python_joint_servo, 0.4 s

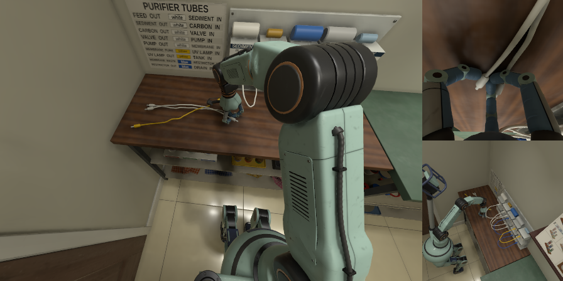R joints -22 33 83 -19 59 58, 511 156 3, 1 -22 -98, 90 -43 11, 11, tips 0 -29 133, 5 1 135, -6 0 135. Torso joints 173. Base. Head 6 60. Camera 44 216 566, 49 5 -87, 10 -100 0
arm.servo_j([-0.383, 0.582, 1.450, -0.326, 1.027, 1.016])
arm.gripper.move(0.011)
arm.move_thumb(0.000, -0.029, 0.133)
arm.move_index(0.005, 0.001, 0.135)
arm.move_middle(-0.006, 0.000, 0.135)
torso.move(0.173)
base.move(0.000, 0.000, 0.000)
head.move(0.098, 1.052)

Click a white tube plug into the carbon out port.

arm.servo_j([-0.382, 0.593, 1.447, -0.330, 1.031, 1.019])
arm.gripper.move(0.017)
arm.move_thumb(0.000, -0.018, 0.128)
arm.move_index(-0.015, -0.009, 0.115)
arm.move_middle(0.015, -0.009, 0.115)
head.move(0.098, 1.050)
